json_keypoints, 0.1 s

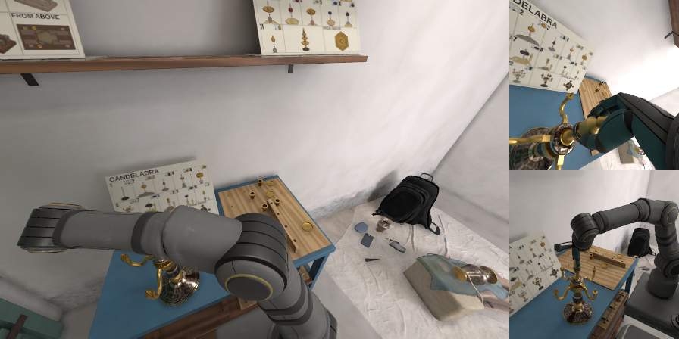R 366 292 289, 0 0 -100, 68 -74 0, 22, tips 11 22 104, 20 57 105, 5 56 105. Base. Camera 21 129 707, 76 -29 -59, -36 -93 0
{"arm": {"points": [365.2, 291.3, 408.7, 351.6, 307.0, 288.7, 379.7, 276.3, 288.7], "thumb": [11.4, 22.0, 104.2], "index": [19.7, 56.9, 104.9], "middle": [5.1, 55.7, 104.8]}, "base": [0.0, 0.0, 0.000]}

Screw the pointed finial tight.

{"arm": {"points": [367.5, 291.3, 410.3, 352.1, 304.8, 290.2, 383.5, 277.3, 290.4], "thumb": [10.3, 21.5, 104.2], "index": [19.7, 57.9, 104.9], "middle": [5.1, 56.7, 104.8]}, "base": [0.0, 0.1, 0.000]}
